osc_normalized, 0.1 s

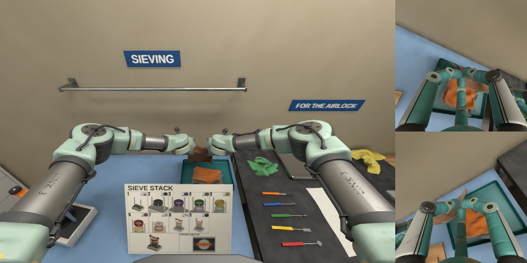R 706 -85 1014, 70 4 -71, -61 -47 -64, 4, tips 0 -12 144, 8 4 142, -7 5 143. L 710 45 1016, 71 -10 -70, 56 -53 64, 1, tips 0 13 145, 5 -4 142, -6 -3 142. Base. Head 0 36. Camera 117 -4 1557, 81 0 -59, 0 -100 0

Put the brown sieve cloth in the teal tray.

[0.000, 0.000, 0.000, 0.000, 0.000, 0.000, 1.00, 0.000, 0.000, 0.000, 0.000, 0.000, 0.000, 0.000, 0.000, 0.000, 0.000, 0.000, 0.000, 0.000, 0.000, 0.000, 1.00, 0.000, 0.000, 0.000, 0.000, 0.000, 0.000, 0.000, 0.000, 0.000, 0.000, -0.050, 0.001, 0.000, 0.000]
